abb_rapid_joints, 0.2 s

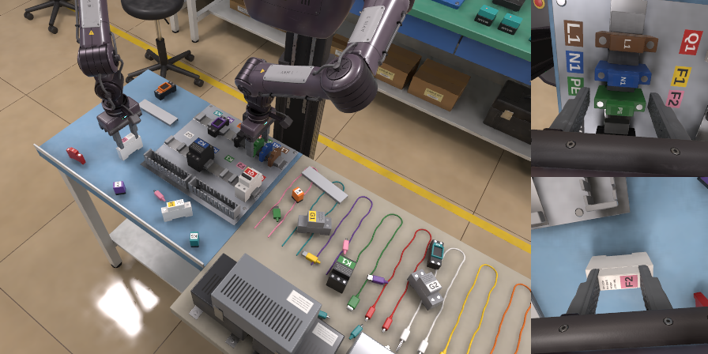R joints 85 64 -125 96 -51 -6 -133, 407 -368 859, 0 0 -100, 96 -28 0, 43. L joints 74 2 -122 103 -62 -23 89, 251 -19 844, 0 0 -100, 98 -20 0, 67. Torso joints 848. Base. Camera 1043 303 1813, -57 -21 -80, -39 92 4
T_ROB_R: MoveAbsJ [85.0,63.7,-124.9,95.9,-50.8,-5.9,-132.8], vmax, fine, tool0;
T_ROB_R: g_MoveTo 42.9;
T_ROB_L: MoveAbsJ [73.5,1.8,-121.8,103.3,-62.0,-23.4,88.6], vmax, fine, tool0;
T_ROB_L: g_MoveTo 66.7;
Set_torso [848.4];
Set_base [0.0,0.0,0.0];

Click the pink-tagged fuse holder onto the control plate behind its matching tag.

T_ROB_R: MoveAbsJ [85.3,63.8,-124.9,96.4,-51.1,-6.4,-132.6], vmax, fine, tool0;
T_ROB_R: g_MoveTo 33.1;
T_ROB_L: MoveAbsJ [73.6,1.9,-121.7,103.4,-62.1,-23.3,88.6], vmax, fine, tool0;
Set_base [-0.1,0.0,0.0];
